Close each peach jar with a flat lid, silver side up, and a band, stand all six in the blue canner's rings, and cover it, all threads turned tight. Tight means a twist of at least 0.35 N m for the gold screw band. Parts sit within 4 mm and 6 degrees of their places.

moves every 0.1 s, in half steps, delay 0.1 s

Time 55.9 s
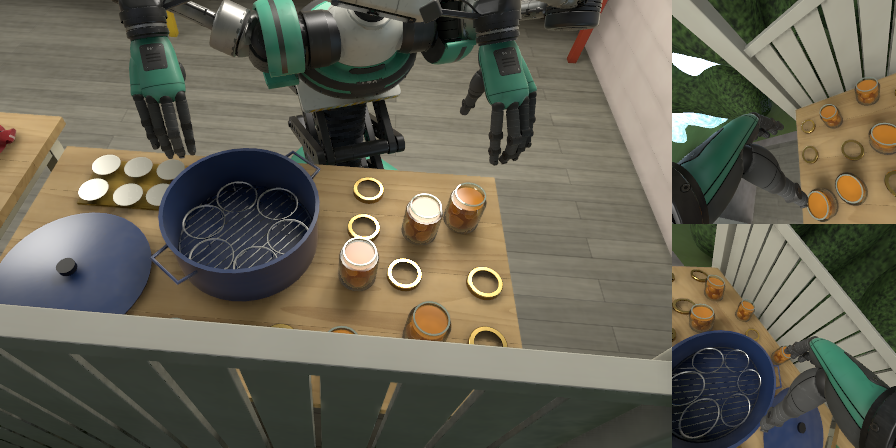C554 R442631396500600500528500404096t515488623i521606624m504606625r487607622l472604602e401619488 L563627391501600499472501596096t515512623i521394624m504394625r487393622l472396602e617612465

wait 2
Li501500500r500511501l500502501
Li502500500m501500500r500542494l502524507
Lm502500500r502564467l506554496
Li502500500r503553447l507562468
Lr502525453l504539454
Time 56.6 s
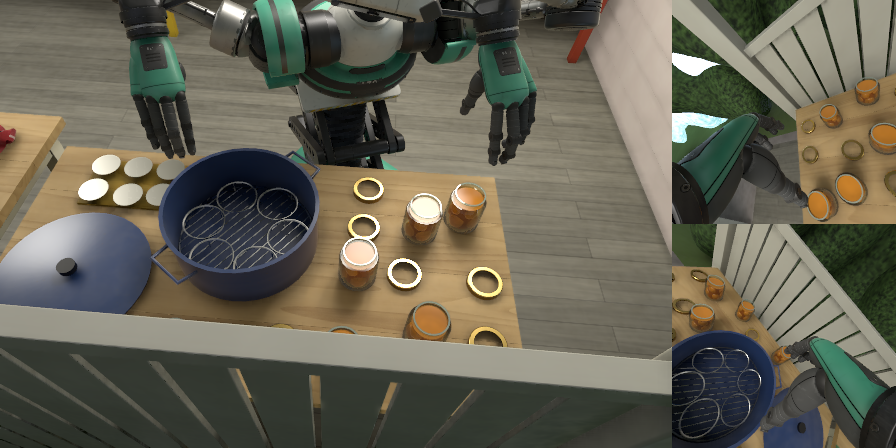C554 R442631396500600500528500404096t515488623i521606624m504606625r487607622l472604602e401619488 L563627391501600499472501596096t515512623i523394624m505394625r488448604l476435606e617612465

Ll502513465
Ll501500485
Lr500500498l501500497
Lr500500498l501500498
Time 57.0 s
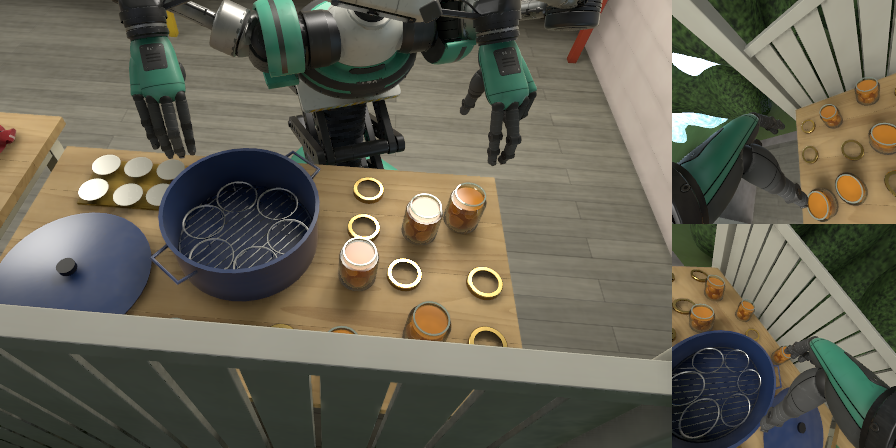C554 R442631396500600500528500404096t515488623i521606624m504606625r487607622l472604602e401619488 L563627391501600499472501596096t515512623i524395624m506394625r490460568l479461563e617612465

Ri501500500r500489501l500498501 Ll500500498
Ri502500500m501500500r500458494l502476507
Rm502500500r502436467l506446496 Ll500500498
Rm502500500r503448447l507438468
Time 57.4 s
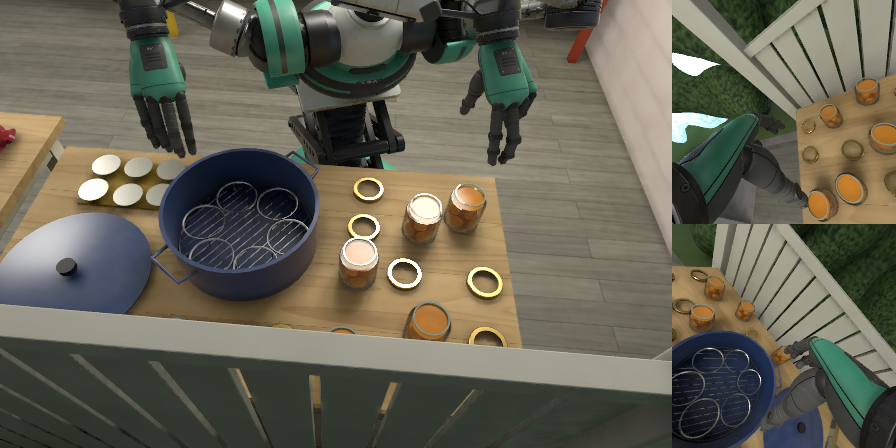C554 R442631396500600500528500404096t515488623i523605624m505606625r488565615l474579609e401619488 L563627391501600499472501596096t515512623i524395624m506394625r490460566l479461561e617612465

Ri501500500r502476454l504461454 Ll500500498
Rr501496475l502487462
Rr500500493l500501484
Rl501500495
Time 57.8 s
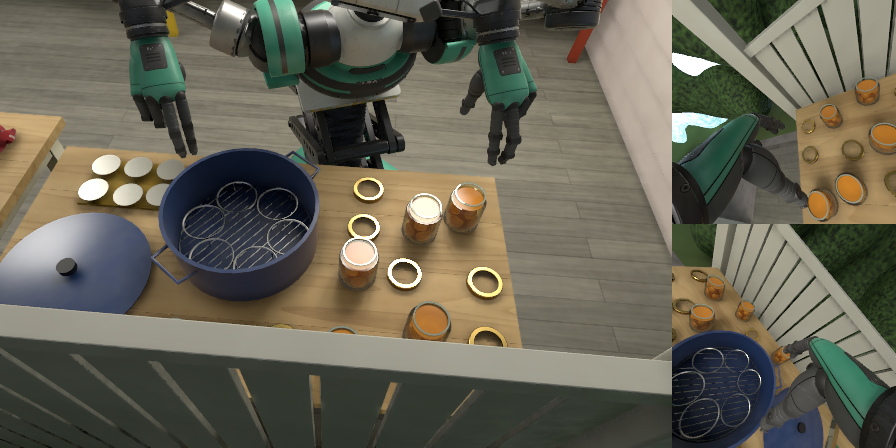C554 R442631396500600500528500404096t515488623i524605624m506606625r490540568l478539562e401619488 L563627391501600499472501596096t515512623i524395624m506394625r490460566l478461560e617612465

R500490503r500500498e493508490 L499490504e498514487
R497474506499500499500l500500498e481514477 L497470506499500499500e492526471
R497456506e475506468 L497454506e480528462
R497452503l500500499e478490468 L497452503e473522467
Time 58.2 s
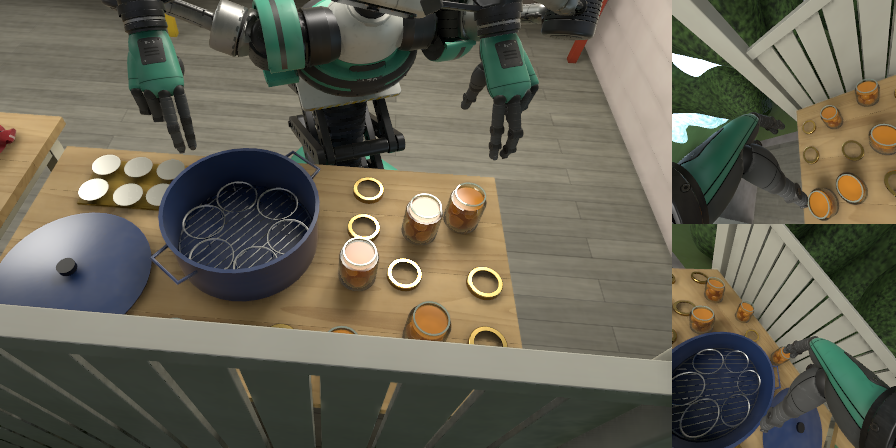C554 R442626397501600499528499404096t515488623i524605624m506606625r490540566l478539560e398621484 L563621392501600498472502596096t515512623i524395624m506394625r490460566l478461560e615616460

R500464500e485480472 L500466500e471524473
R503484494501500501500e491488478 L503488494501500501500e471536473
R504500493e497500483 L503506491e475540477
R503506494501500501500 L501512493503500500500e487530485
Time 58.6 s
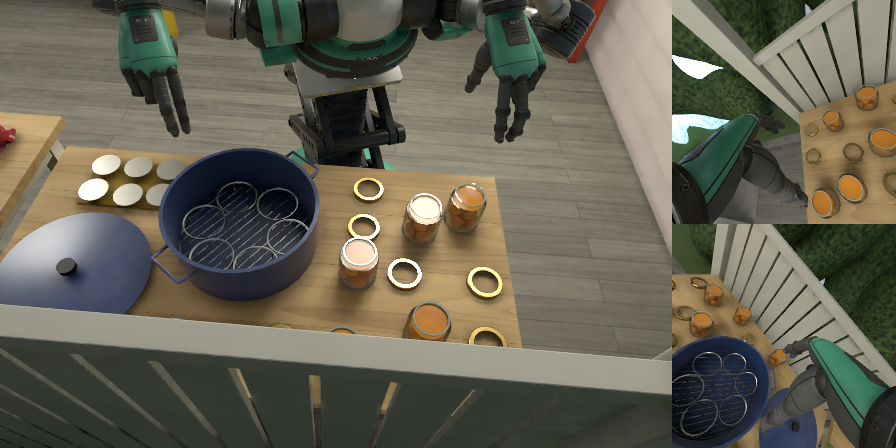C554 R442621397501600500528500404096t515488623i524605624m506606625r490540566l478539560e396619479 L563617392500600499472501596096t515512623i524395624m506394625r490460566l478461559e609622455

hold
hold
hold
L500496503e507490507
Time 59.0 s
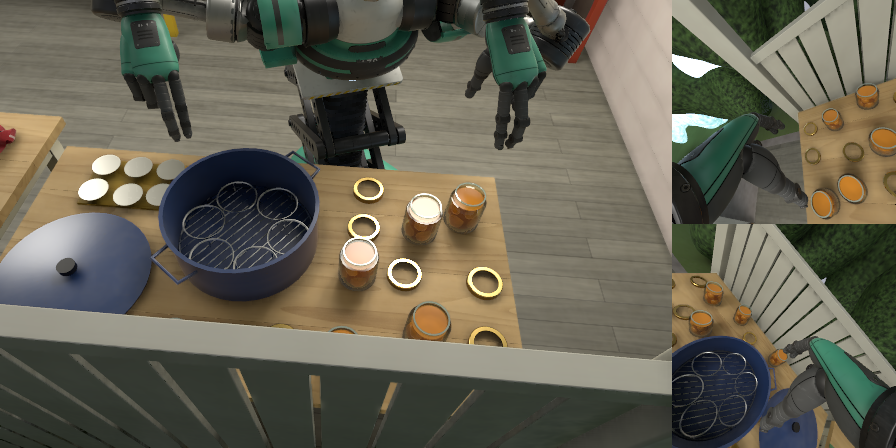C554 R442622396500600500528500404096t515488623i524605624m506606625r490540566l478539560e396620479 L563617391500600499472501596096t515512623i524395624m506394625r490460566l478461559e609623454

Le515468516
Le522454526
Le524444533
Le521446533
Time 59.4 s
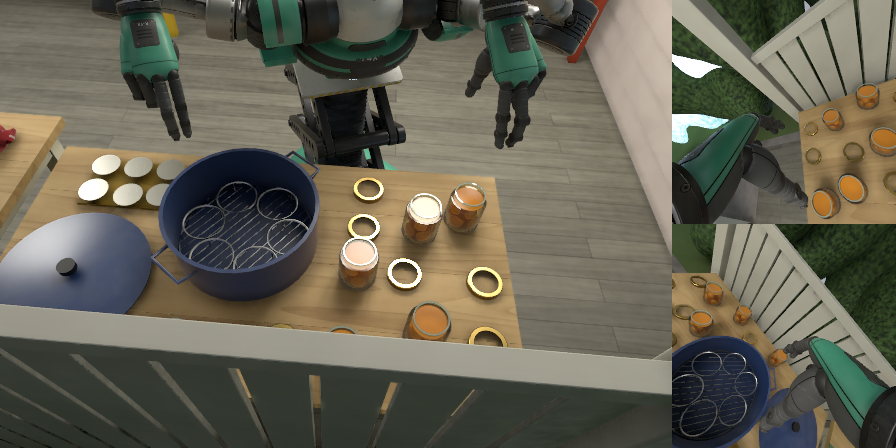C554 R442622396500600500528500404096t515488623i524605624m506606625r490540566l478539560e396619479 L563618391501600500472501596096t515512623i524395624m506394625r490460566l478461559e613616459

Le515444536
Le513446536
Le505454530
hold
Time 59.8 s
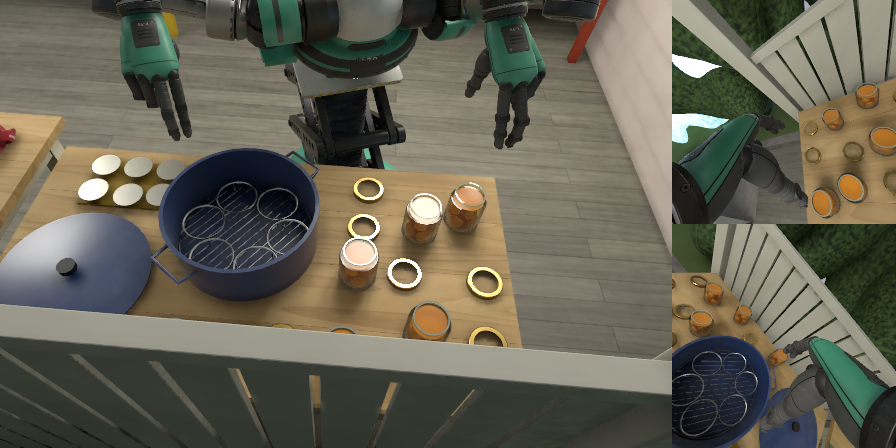C554 R442622396500600500528500404096t515488623i524605624m506606625r490540566l478539560e396619479 L563618391501600500472500596096t515512623i524395624m506394625r490460566l478461559e615605466

hold
hold
hold
R490504505500498500500t500503501i500494501m500497500
R478510509t500508501i500492501m500492500
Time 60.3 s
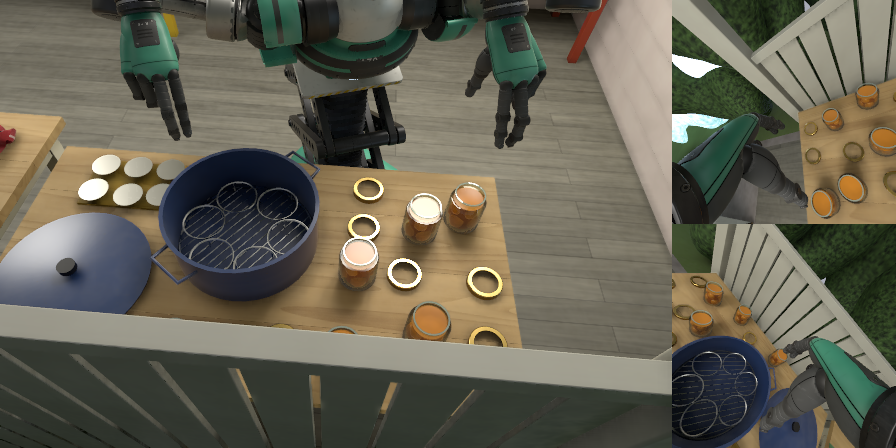C554 R442622396500600500528500404096t515488623i524605624m506606625r490540566l478539560e396620479 L563617391501600500472500596096t515512623i524395624m506394625r490460566l478461559e615604466

R457524517500494500500t500512501i500493501m500488500
R439540525500492500500t500506500i500495500m500495500
R422558531500490500500t500504500i500496500m500495500
R415570535500488500500t500509501i500494500m500495500r500500499l501500499
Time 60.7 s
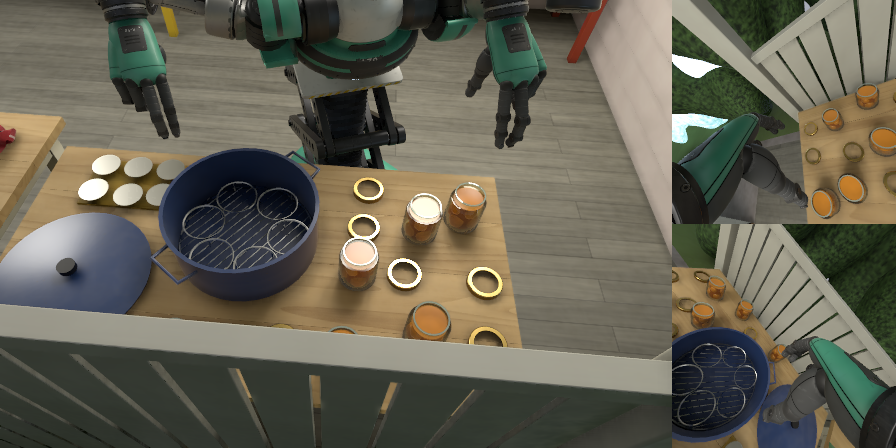C554 R433628400500600500533500405083t515498624i524596626m506597625r490540566l478539560e396621493 L563617391500600500472500596096t515512623i524395624m506394625r490460566l478461559e615604466

R412578535500486500500t500502500i500499500m500498500r500501500l501500500 L500498500
R412580535500486500500m500499500
R412582535500488500500
R413584534501488501500
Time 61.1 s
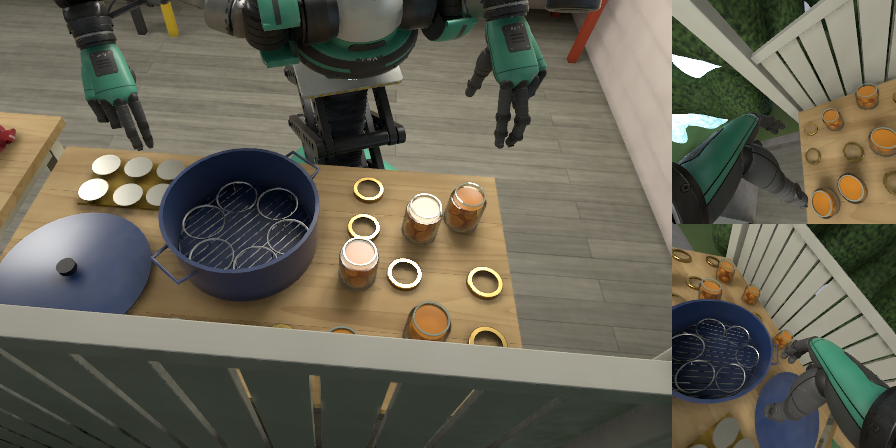C554 R415644407501600500542500409078t515501624i524594626m506594625r490540566l479539560e398626508 L563617391500600500472500596096t515512623i524395624m506394625r490460566l478461559e615604466

R415584533501486501500
R416584534500486503500
R416586534499486501500
R418586532500486500500
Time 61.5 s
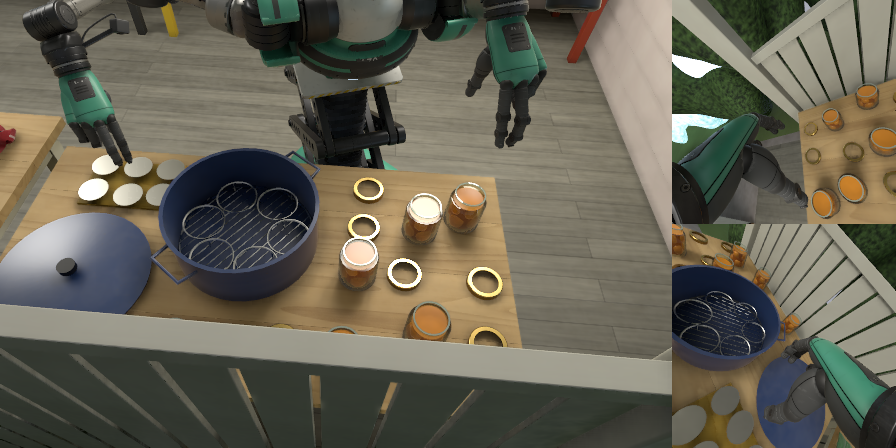C554 R397662414500600500550500413079t515500624i524594626m506594625r490541566l479539560e399631514 L563617391500600500472500596096t515512623i524395624m506394625r490460566l478461559e615604466

R419588531500488500500
R419588531500488503500
R420590532500486503500
R425590531500486500500
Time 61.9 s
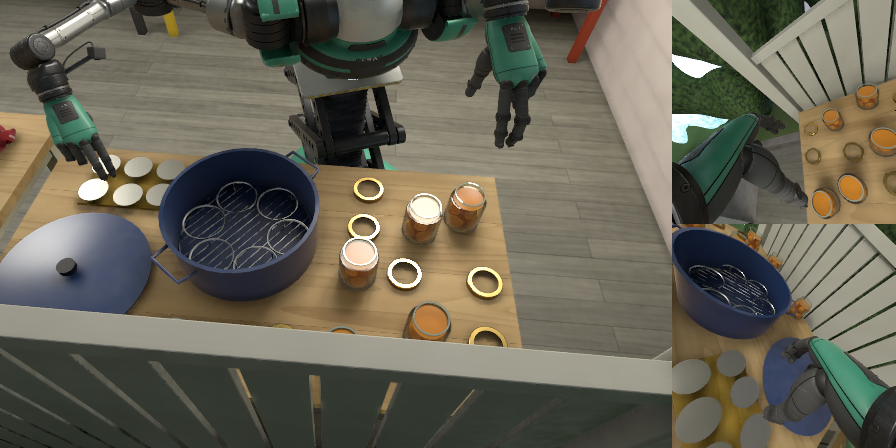C554 R380680420500600500558500418079t515500624i524594626m506594625r490541566l479539560e399637513 L563617391500600500472501596096t515512623i524395624m506394625r490460566l478461559e615604466

R434582526500488500500
R447572522500490503500
R465552514500494503500
R480532509
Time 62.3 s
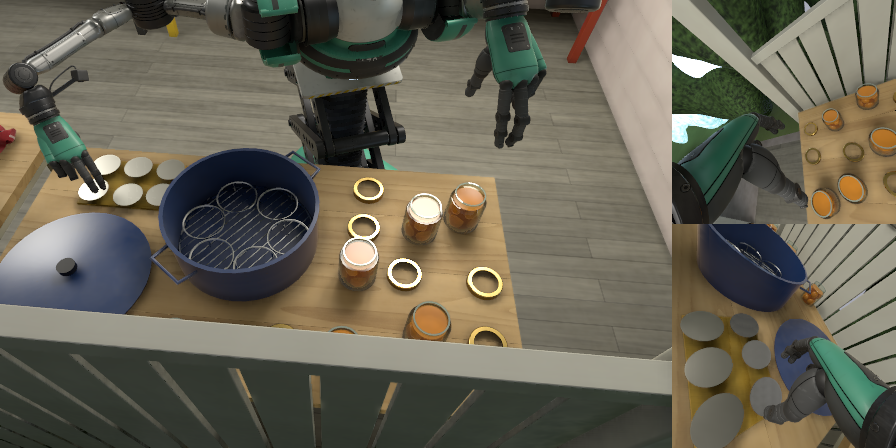C554 R368696425500600500564500423079t515500624i524594626m506594625r490541566l479539560e397641509 L563617391500600500472501596096t515512623i524395624m506394625r490460566l478461559e615604466

R492514503500498500500
hold
hold
hold
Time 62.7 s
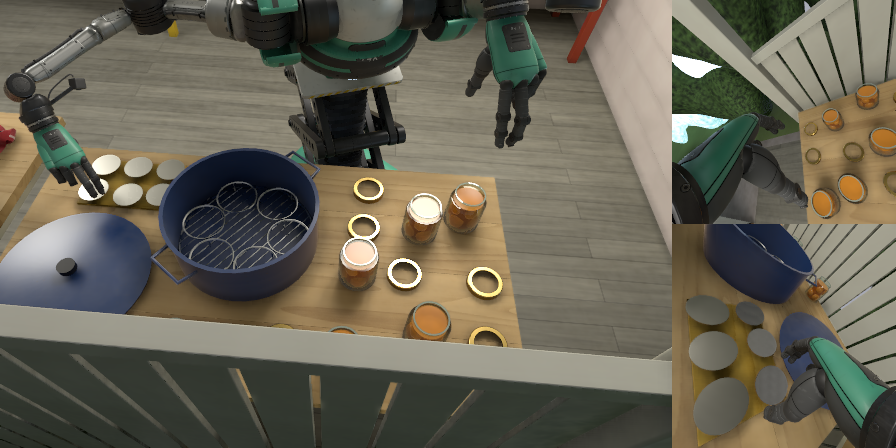C554 R366699426501600500565500424079t515500624i524594626m506594625r490541566l479539560e397642508 L563617391500600500472501596096t515512623i524395624m506394625r490460566l478461559e615604466

hold
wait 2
R500508500
R500518500
R501530499
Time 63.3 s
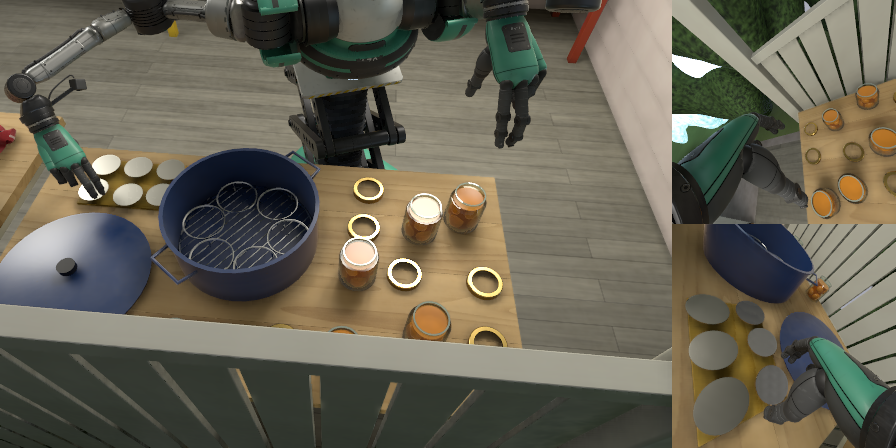C554 R366701426500600500565500424079t515500624i524594626m506594625r490541566l479539560e397642508 L563617391500600500472501596096t515512623i524395624m506394625r490460566l478461559e615604466

R501538499
R501536499
R501526499
R501514499
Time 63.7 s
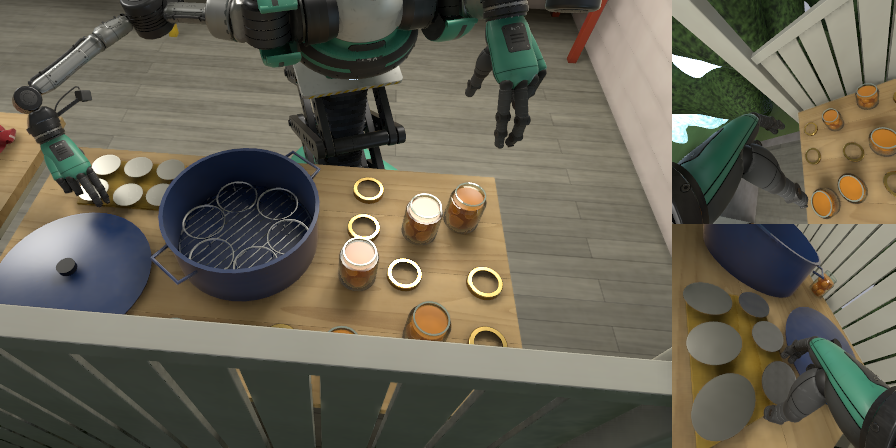C554 R366708426501600500565500424079t515500624i524594626m506594625r490541566l479539560e397644507 L563617391500600500472501596096t515512623i524395624m506394625r490460566l478461559e615604466

hold
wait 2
Rt500506500i500495500m500494500
Ri500490500m500490500
Rt500506500m500495500
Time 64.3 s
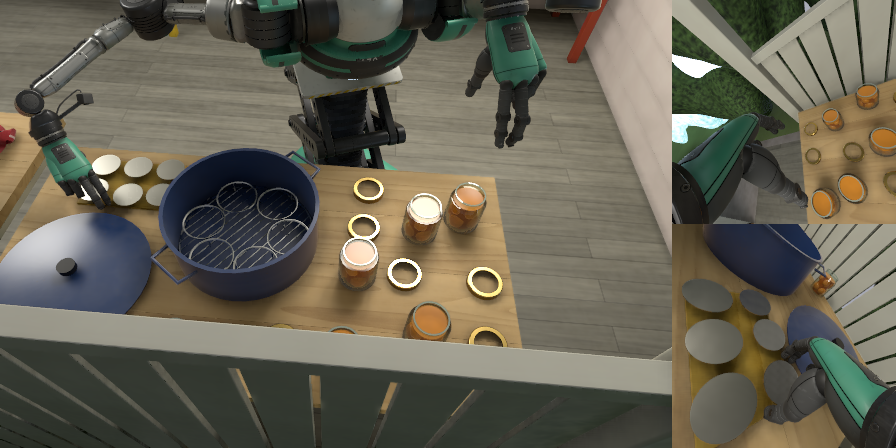C554 R366709425500600500565500424073t515503624i524591626m506591625r490541566l479539560e397644506 L563617391500600500472501596096t515512623i524395624m506394625r490460566l478461559e615604466

Rt500506500i500496500m500495500
Rt500502500i500501500m500499500
Rt500502500i500501500r500500499l500500499
R500498500t500502500i500499500m500499500
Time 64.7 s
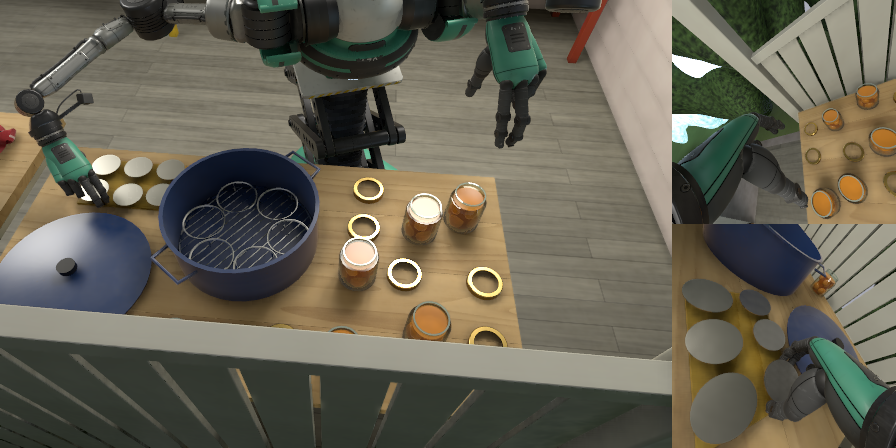C554 R366709425500600500565500424063t515508624i524586626m506585625r490541566l479539559e397644506 L563617391500600500472501596096t515512623i524395624m506394625r490460566l478461559e615604466

R500494500i500499500r500500498
R503482500i500499500r500500499l500500499
R504466498t500501500i500499500m500498500
R515448492t500502500m500499500r500500501l500500501
R533430485500498500500l500500501
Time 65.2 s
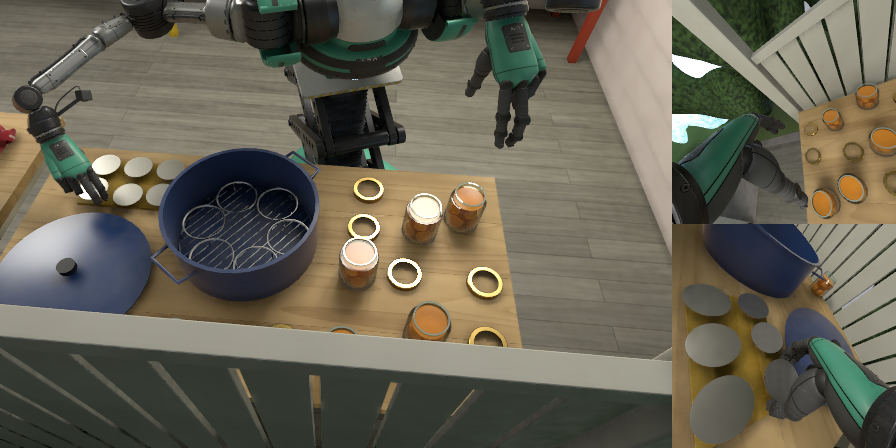C554 R367704425500600500565500424060t515509624i524584626m506583625r490540565l479539558e397642508 L563617391501600500472501596096t515512623i524395624m506394625r490460566l478461559e615604466

R556422475500494500500t500502500
R575420464500492500500r500500499l500500499
R589422457500494500500t500502500m500499500
R596426453500494500500
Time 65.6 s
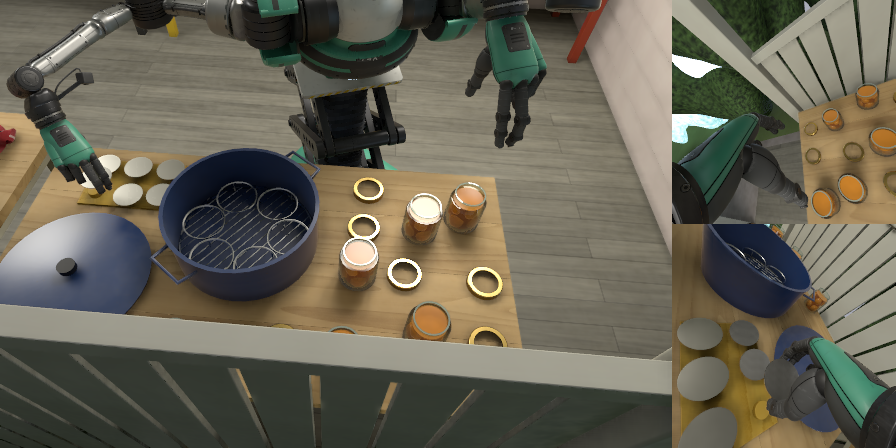C554 R379688419500600500568500426059t515510624i524584626m506583625r490540565l478539559e397637509 L563617391501600500472501596096t515512623i524395624m506394625r490460566l478461559e615604466

R600434451500492500500
R604446450499492499500i500499500
R609460448500492497500e490498466
R613476447501492499500t500501500
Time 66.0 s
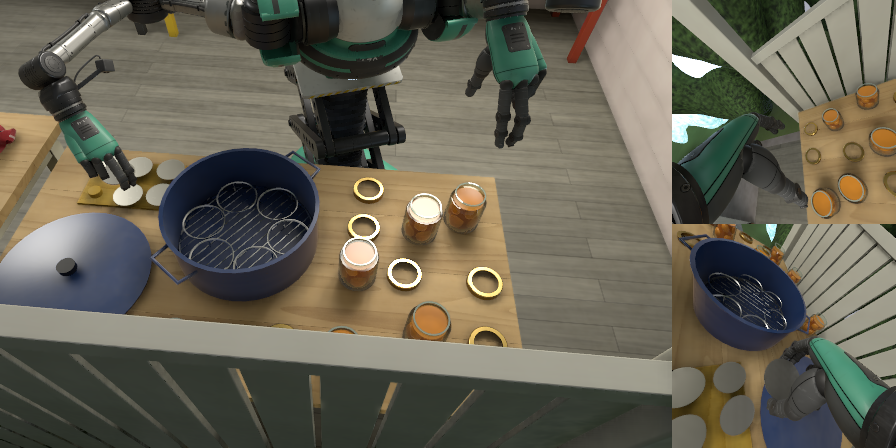C554 R400676409499600500571500430058t515511624i524584626m506583625r490540564l478539558e396635505 L563617391501600500472501596096t515512623i524395624m506394625r490460566l478461559e615604466

R616488444500492500500
R617496442499492499500
R618498444499494499500
R618500444499494499500
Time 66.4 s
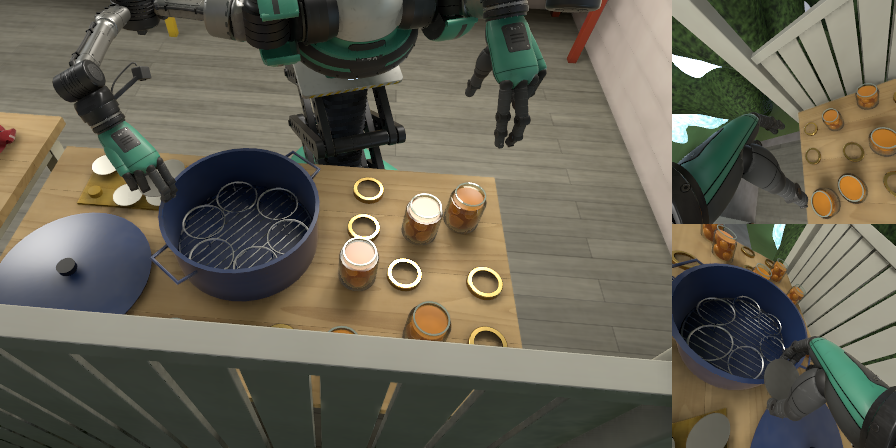C554 R424674398500600500575500434058t515511624i524584626m506583625r490540564l478539558e394633492 L563617391501600500472501596096t515512623i524395624m506394625r490460566l478461559e615604466

R618500444499492499500
R618500441499492499500
R620498442500492500500
R618498444500492500500
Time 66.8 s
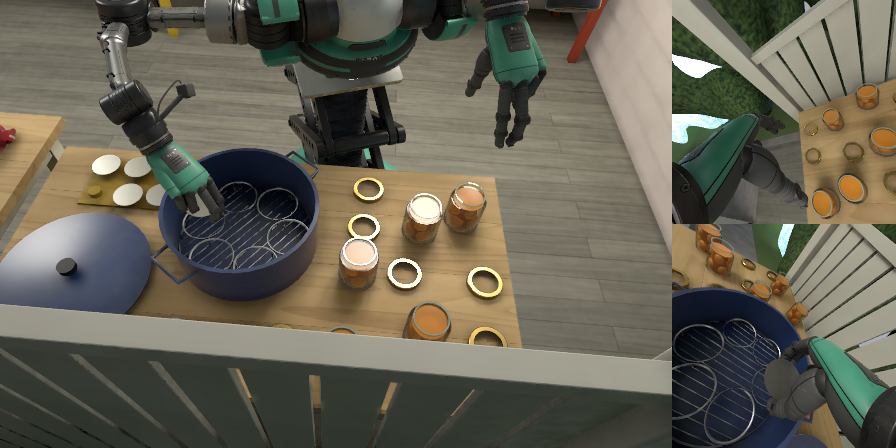C554 R449674386500600500579500438058t515511624i524584626m506583625r490540564l478539558e395634473 L563617391501600500472501596096t515512623i524395624m506394625r490460566l478461559e615604466

R618500444499492499500
R617500442497494500500
R618500444497494500500
R618498444499492499500e559508399
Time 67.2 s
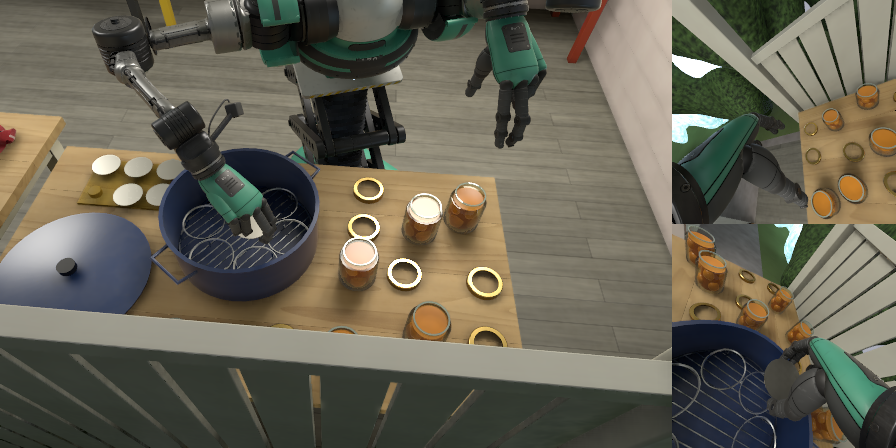C554 R473674375500600500582500442058t515511624i524584626m506583625r490540564l478539558e403637450 L563617391501600500472501596096t515512623i524395624m506394625r490460566l478461559e615604466

R618498444500492500500
R617498442499494501500
R617502442497494500500
R617502442499492499500
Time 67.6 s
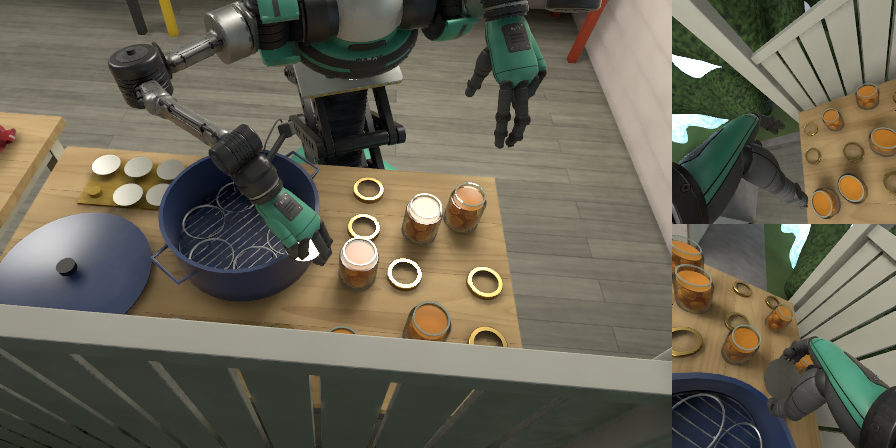C554 R498674363500600501585501447058t515511624i524584626m506583625r490540564l478539558e419638431 L563617391501600500472501596096t515512623i524395624m506394625r490460566l478461559e615604466

R617502442499492499500e602498429
R618504441497492500500e610494438
R617506442497494500500e617494448
R617506442497494500500
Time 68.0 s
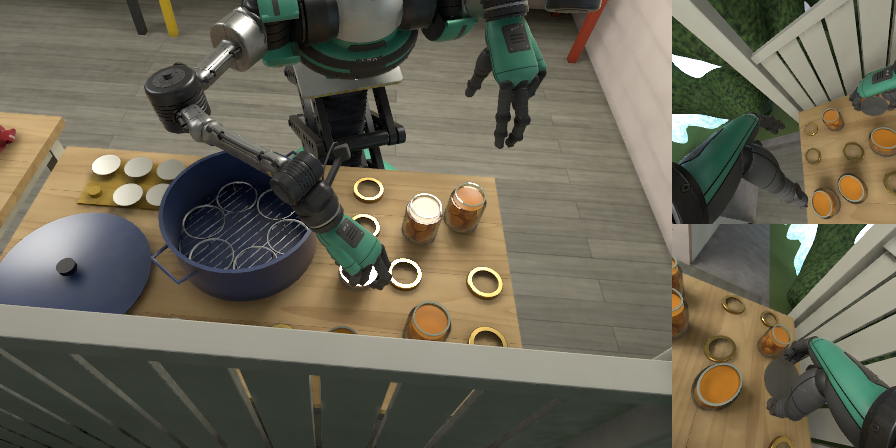C554 R522675352500600501588500452058t515511624i524584626m506583625r490540564l478539558e443637417 L563617391501600500472501596096t515512623i524395624m506394625r490460566l478461559e615604466

R609506445497494500500
R595508452497494500500
R571508462499496499500
R547506473499496499500
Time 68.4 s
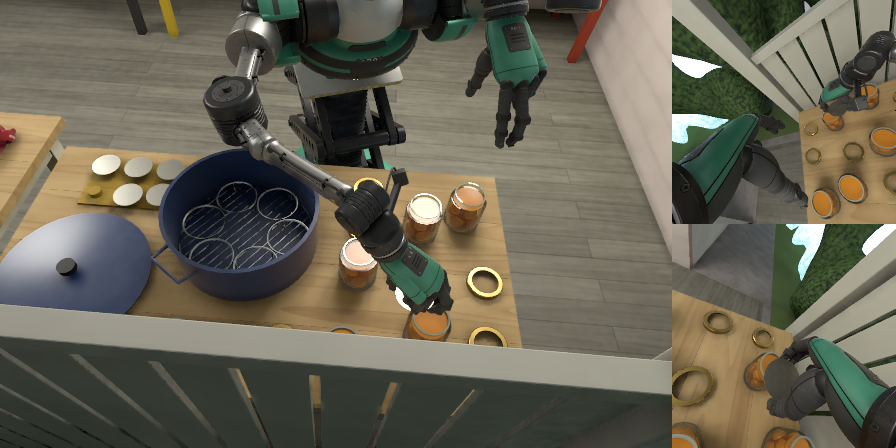C554 R544677342500600501590501456058t515511624i524584626m506583625r490540564l478539558e469637413 L564617391501600500472501596096t515512623i524395624m506394625r490460566l478461559e615604466

R524502484497498500500
hold
hold
hold
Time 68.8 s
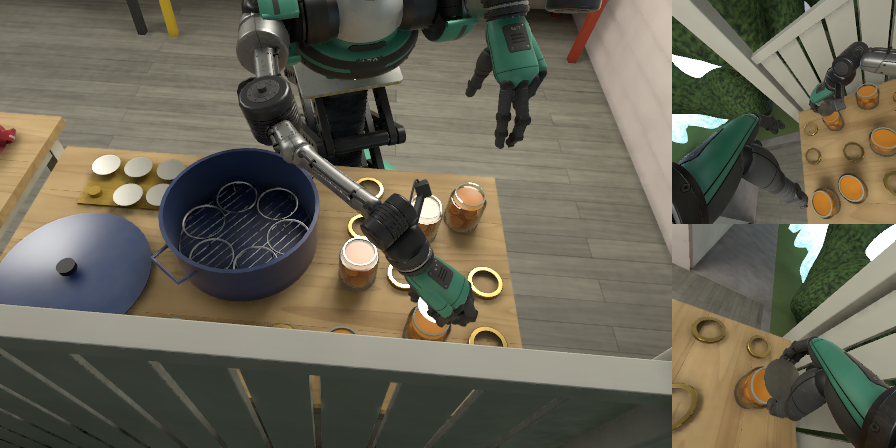C554 R549677339500600500590500457058t515511624i524584626m506583625r490540564l478539558e475637413 L563617391501600500472501596096t515512623i524395624m506394625r490460566l478461559e615604466

hold
hold
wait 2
R500512500501500499500
R501528501506500497500
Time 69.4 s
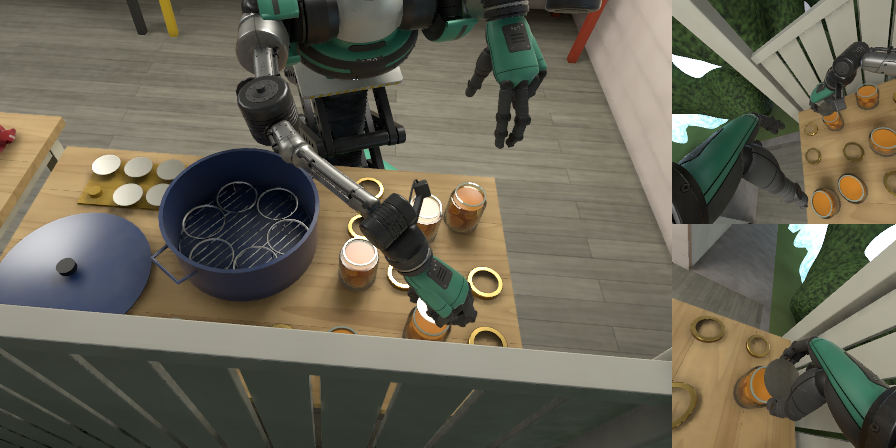C554 R549677339500600500590500457058t515511624i524584626m506583625r490540564l478539558e475637413 L563617391500600500472500596096t515512623i524395624m506394625r490460566l478461559e615604466

R503542503508500497500
R501546501508500497500
R500542503507500498500
R500528503
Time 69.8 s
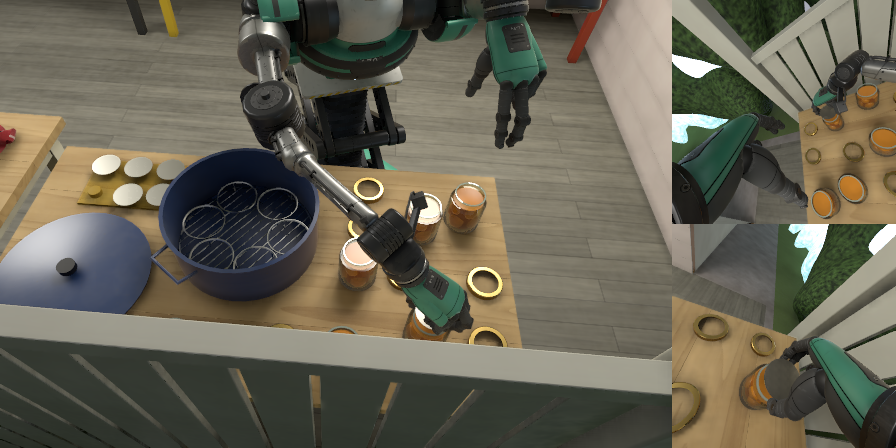C554 R549686339502600505590500457058t515511624i524584626m506583625r490540564l478539558e478641414 L564617391500600500472500596096t515512623i524395624m506394625r490460566l478461559e615604466

R499518501
R499518501
hold
R500514500
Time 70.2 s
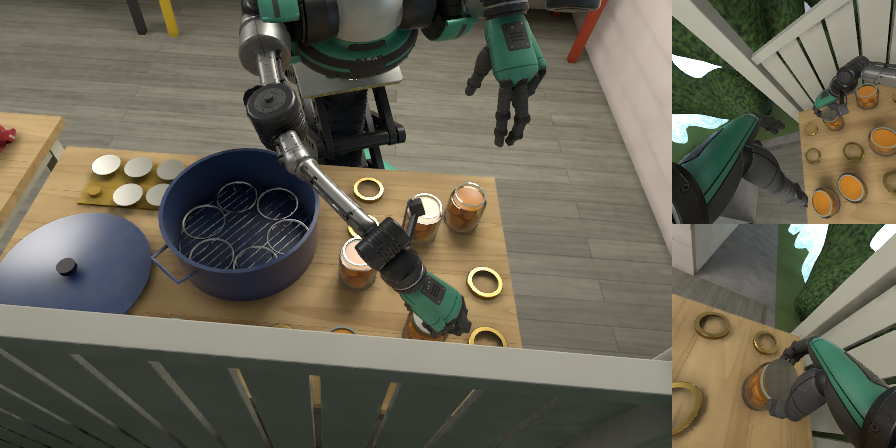C554 R549688340503600506590500457061t515509624i524585625m506585625r490540564l478539558e478642414 L563617391501600499472501596096t515512623i524395624m506394625r490460566l478461559e615604466

hold
hold
Ri500499500m500498500 Lt500497501i500506501m500503500
Rt500501500m500499500 Lt500492501i500508501m500508500
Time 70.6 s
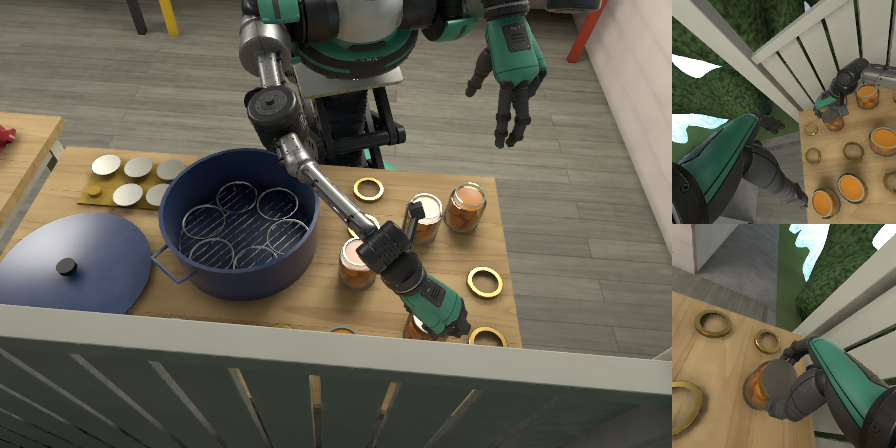C554 R549689340502600506590501457062t516508624i524585626m506585626r490540564l478539558e479642414 L564617391500600500472501596096t515512623i524395624m506394625r490460566l478461559e615604466

Rt500499500i500501500m500501500 Lt500490501i500507501m500510500
Rt500498500 Lt500496500i500504500m500505500
Rt500498500i500502500m500502500 Lt500499500i500501500
Rt500497500i500503500m500503500 Lt500492501i500505500m500504500r500499499l501499499
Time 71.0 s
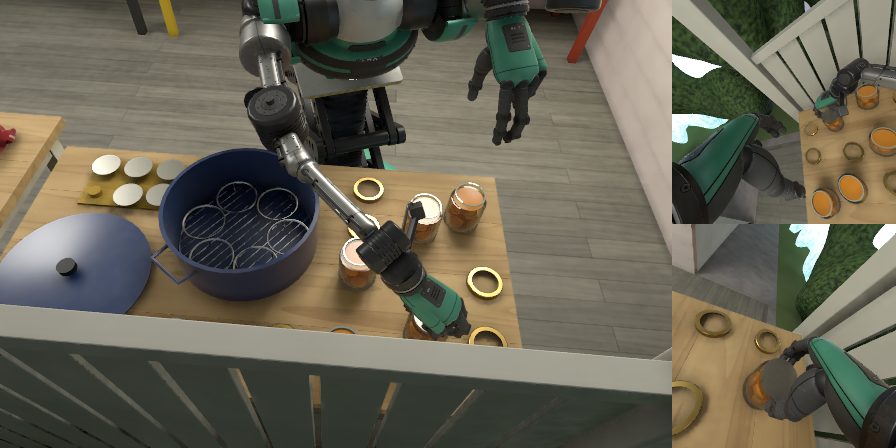C554 R549690340502600506590501457065t516507624i524587625m506586626r490540564l478539558e479643414 L563617391500600500472500596086t515504624i524404625m506402625r490460566l478461559e615604466

Rt500494500i500506500m500506500 Lt500498500i500501500m500502500r500499500l501500500
Rt499493500i500507500m500507500r500500501l500500501 Lt500494501i500502500m500503500r500500499
Ri500505500 Lt500503500i500498500m500499500r500500501
Li500499500
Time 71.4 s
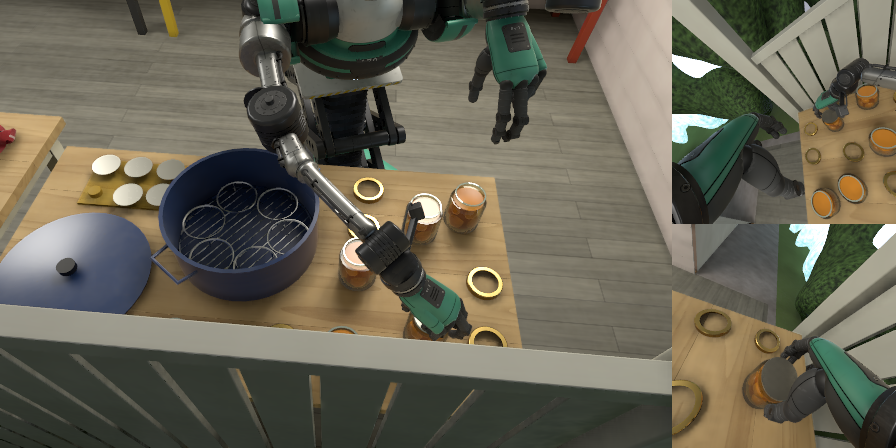C554 R549690340502600506590501457078t515500624i524594626m506593626r490540565l478539559e478643414 L563617391500600500472501596079t515499625i524406626m506405625r490460566l479461559e615604466

Rr500500501
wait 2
Rt500501500
R500496500 L501500501
R499486501 L504510498500502500500
R497474503 L508524494500506500500
